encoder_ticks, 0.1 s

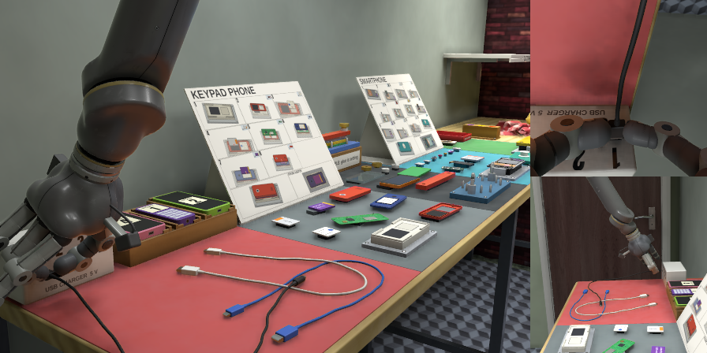R joints -39 61 -15 93 -37 -3 -18, 701 299 871, 50 11 -86, -7 99 9, 10, tips 0 -19 158, 30 112 166, 0 14 160, -30 115 165. Torso joints 896. Camera 52 652 1161, 61 -76 -22, -78 -62 1
1603,2744,1881,3105,1624,2013,1839,10,0,-19,158,30,112,166,0,14,160,-30,115,165,896

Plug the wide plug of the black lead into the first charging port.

1605,2744,1882,3103,1623,2013,1838,0,0,-16,156,30,112,166,0,10,158,-30,118,163,896
